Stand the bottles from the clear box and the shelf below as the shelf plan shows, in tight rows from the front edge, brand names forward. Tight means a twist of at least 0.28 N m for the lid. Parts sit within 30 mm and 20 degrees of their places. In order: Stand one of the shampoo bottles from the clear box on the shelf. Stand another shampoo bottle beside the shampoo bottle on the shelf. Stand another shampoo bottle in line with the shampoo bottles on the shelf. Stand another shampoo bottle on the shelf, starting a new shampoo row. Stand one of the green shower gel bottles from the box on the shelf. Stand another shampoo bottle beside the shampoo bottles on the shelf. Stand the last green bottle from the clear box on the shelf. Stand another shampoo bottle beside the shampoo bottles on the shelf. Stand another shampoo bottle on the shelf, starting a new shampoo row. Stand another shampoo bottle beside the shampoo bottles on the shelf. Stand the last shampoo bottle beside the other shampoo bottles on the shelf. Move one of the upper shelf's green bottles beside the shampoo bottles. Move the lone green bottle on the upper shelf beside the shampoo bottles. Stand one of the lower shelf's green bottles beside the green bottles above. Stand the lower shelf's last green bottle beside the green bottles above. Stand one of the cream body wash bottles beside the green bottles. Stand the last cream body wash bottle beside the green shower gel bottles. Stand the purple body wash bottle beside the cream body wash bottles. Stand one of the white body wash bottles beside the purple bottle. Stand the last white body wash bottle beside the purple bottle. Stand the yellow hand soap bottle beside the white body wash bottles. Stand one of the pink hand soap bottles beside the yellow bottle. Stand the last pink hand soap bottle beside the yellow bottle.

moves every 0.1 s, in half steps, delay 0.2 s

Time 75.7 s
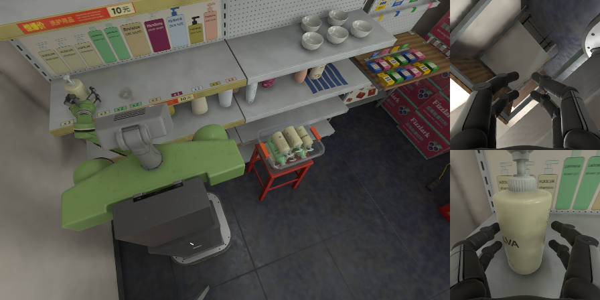C562 R333692423456518588589500545082t518453646i518551647m482550647r482450646e427720356 L401852274520519404565571527020t518518646i518482647m482482647r482518647e400770304

Rt500501500i500495500m500495500r500505500
Rt500503500i500495500m500495500r500505500
Rt500504500i500495500m500495500r500505500
Ri500495500m500495500r500500501
Rt500504500i500495500m500495500r500499500
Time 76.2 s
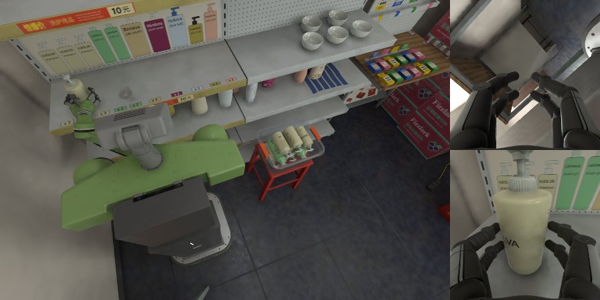C562 R333692423456518588589500545073t518455646i518544647m482543647r482456646e427720356 L401852274520519404565571527020t518518646i518482647m482482647r482518647e400770304

Rt500505500i500495500m500499500
Rt500501500i500499500
Rt500510499i500487498m500486498r500515499
Rt500520497i500473494m500472494r500529495
Rt500527494i500463489m500463489r500538491
Rt500526495i500464490r500536491
Rm500464490
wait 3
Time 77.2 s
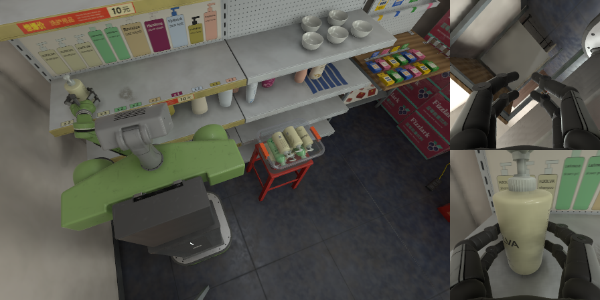C562 R333692423456518588589500545065t518458646i518539646m482539646r482458646e427720356 L401852274520519404565571527020t518518646i518482647m482482647r482518647e400770304

hold
R505498497
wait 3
R503486497
R502474499500498500500
R498456501498492499500
R492448506496486499500
R483446509493474494500
R473452515492462491500
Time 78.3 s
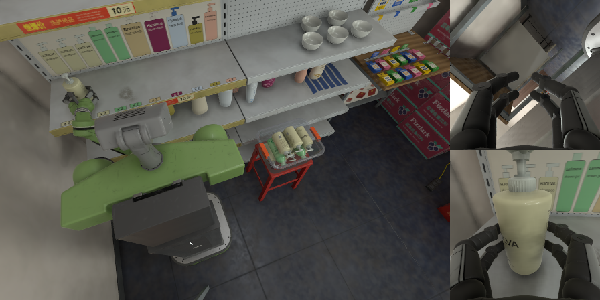C562 R332687424453519586588500548065t518458646i518539646m482539646r482458646e426716358 L401852274520519404565571527020t518518646i518482647m482482647r482518647e400770303

R473462519492454491500
R478476518494450492500
R488486519499450498500
R498498522503452503500
R498512527503454509500
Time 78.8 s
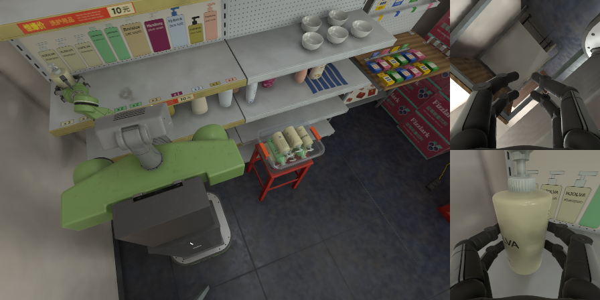C562 R325679428428529563565497576065t518458646i518539646m482539646r482458646e428708368 L401852274520519404565571527020t518518646i518482647m482482647r482518647e400770304

R496518528502456513500
R495522524502464515500
R495518517500474515500
R498510508500486508500
R501500502501494504500
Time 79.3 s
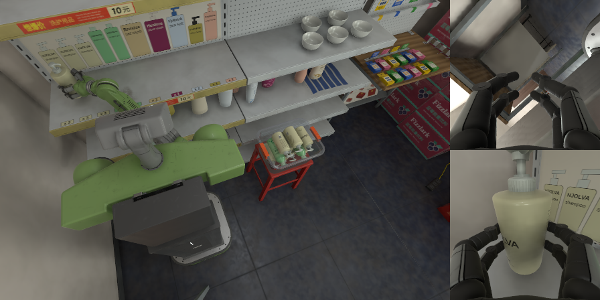C562 R322684434408520533533499594065t518458646i518539646m482539646r482458646e435714380 L401852274520519404565571527020t518518646i518482647m482482647r482518647e400770303

hold
R505496497
R502496499
R491500503
R475506507500498500500
